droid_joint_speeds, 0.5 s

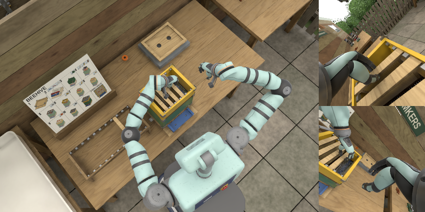R joints 97 102 -53 124 125 -98 79, 428 -302 446, 0 0 -100, 100 1 0, 34, tips 12 16 105, 18 62 105, 3 63 105. L joints 99 14 -65 59 -98 68 139, 525 -182 286, -1 -8 -100, -12 99 -8, 17, tips 12 -23 104, 17 -53 105, 3 -53 105. Torso joints 215. Base. Camera 33 233 1740, 28 -18 -94, -57 -82 -1

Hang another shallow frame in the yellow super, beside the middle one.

[0.00, 0.00, 0.00, 0.00, 0.00, 0.00, 0.00, 0.58, 0.000, 0.000, 0.000, 0.000, 0.000, 0.000, 0.000, 0.000, 0.000, -0.01, -0.01, 0.00, -0.01, 0.00, -0.01, 0.00, 0.71, -0.003, 0.038, 0.009, 0.001, -0.028, 0.007, -0.001, -0.020, 0.005, 0.000, 0.000, 0.000, 0.000]
